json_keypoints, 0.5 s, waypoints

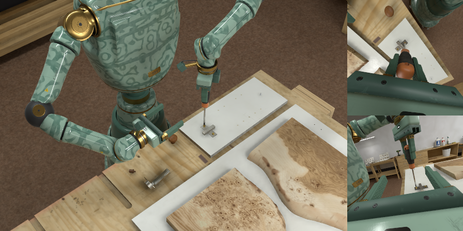R 394 -126 1062, 0 99 10, 100 0 1, 96. L 417 18 1086, 1 0 -100, -59 80 -1, 31. Base. Camera 1263 -820 2274, -52 43 -74, 64 76 -1
{"right": {"points": [394.6, -245.9, 1050.4, 336.3, -126.7, 1062.1, 451.9, -126.3, 1062.8]}, "left": {"points": [415.6, 18.2, 1205.9, 401.3, 38.5, 1085.7, 431.9, -2.9, 1086.1]}, "base": [0.0, 0.0, 0.000]}

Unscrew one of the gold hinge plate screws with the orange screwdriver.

{"right": {"points": [393.6, -245.8, 1050.6, 336.0, -126.3, 1062.2, 451.6, -126.5, 1062.7]}, "left": {"points": [414.4, 17.3, 1199.5, 396.5, 25.5, 1079.3, 435.2, 8.9, 1079.8]}, "base": [-0.7, 0.1, 0.000]}
